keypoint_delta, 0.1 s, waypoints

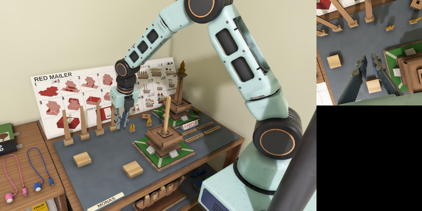R -121 523 779, -12 97 19, 81 -1 58, 16. Base. Camera 674, 4 48 88, 100 -8 0

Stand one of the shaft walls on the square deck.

R391503518499499497499500497 B500499500
